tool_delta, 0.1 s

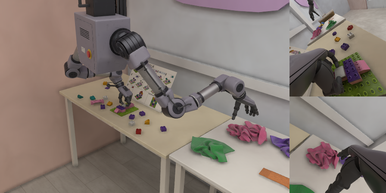R 518 715 1361, 0 100 0, 86 0 51, 96, tips 15 -12 123, 26 105 124, 5 106 125, -16 106 122, -40 102 103. L -130 898 1838, -1 100 -4, -81 1 59, 15, tips 15 -25 109, 23 -65 109, 5 -45 64, -12 -42 56, -28 -39 51. Base. Camera 910, 0 41 91, 100 -1 0

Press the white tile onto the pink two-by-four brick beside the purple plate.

R500500500 L500501497500500500485t502479491i498519489m500500501r500500501l500500500 B500500500
